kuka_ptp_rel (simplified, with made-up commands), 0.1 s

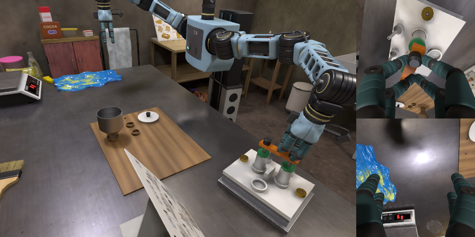R joints 124 30 -108 74 -62 98 132, 525 -172 333, 0 0 -100, 0 100 0, 112, tips 19 -66 131, 19 66 131, -19 66 131, -19 -66 131. L joints 67 119 -80 61 -66 96 -16, 124 710 190, 5 -22 -97, 75 65 -11, 14, tips 19 14 129, 19 -16 130, -19 -5 130, -19 4 130. Torso joints 680. Base. Camera 587 1038 578, -31 -79 -53, -94 34 4

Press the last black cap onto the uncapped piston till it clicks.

R: PTP_REL {A1 -0.01, A2 -0.09, A3 0.00, A4 -0.09, A5 0.01, A6 0.02, A7 0.00}
L: PTP_REL {A1 0.09, A2 -0.23, A3 -0.42, A4 -0.27, A5 0.10, A6 -0.26, A7 -0.19}
L: GRIP(0.0)
L: SET_thumb({thumb_x 0.5, thumb_y -1.0, thumb_z -1.2})
L: SET_index({index_x 1.0, index_y -0.6, index_z 2.1})
